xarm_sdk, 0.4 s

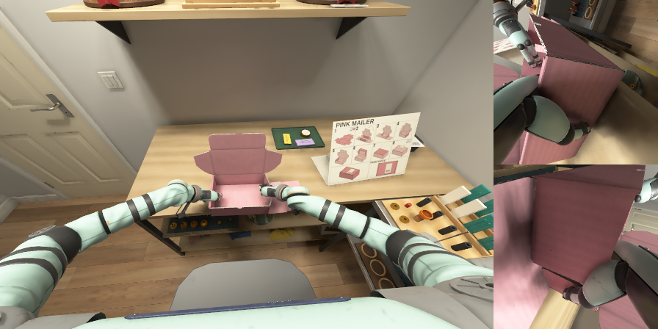R 467 -123 41, 76 -11 -64, 7 99 -9, 0, tips 9 31 104, 17 42 104, 3 44 104. L 436 119 21, 43 1 -90, 0 100 1, 5, tips 12 -31 104, 18 -48 105, 3 -49 104. Base. Head -4 49. Camera 71 -6 678, 64 -4 -77, -6 -100 0
right.set_servo_cartesian([467.4, -123.2, 41.3, -172.2, 50.0, -178.2])
right.set_gripper_position(0)
right.move_thumb(9.1, 31.2, 104.0)
right.move_index(16.6, 41.6, 104.5)
right.move_middle(3.4, 44.0, 103.7)
left.set_servo_cartesian([436.1, 119.4, 21.4, 179.3, 25.4, 179.6])
left.set_gripper_position(55)
left.move_thumb(11.7, -30.7, 103.6)
left.move_index(17.9, -48.0, 104.5)
left.move_middle(3.2, -49.1, 104.3)
base.move(0.0, 0.0, 0.0)
head.move(-3.6, 49.4)

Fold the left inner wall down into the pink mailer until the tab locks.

right.set_servo_cartesian([467.8, -123.8, 35.2, -171.8, 51.1, -178.3])
right.move_thumb(14.0, 44.8, 99.7)
right.move_index(16.5, 34.2, 101.4)
right.move_middle(3.6, 42.2, 103.3)
left.set_servo_cartesian([436.6, 120.1, 4.9, 179.6, 25.7, 179.4])
left.set_gripper_position(0)
left.move_thumb(14.1, -42.2, 99.6)
left.move_index(17.1, -41.4, 102.5)
left.move_middle(3.4, -46.7, 102.9)
base.move(0.1, 0.0, 0.0)
head.move(-3.4, 49.4)
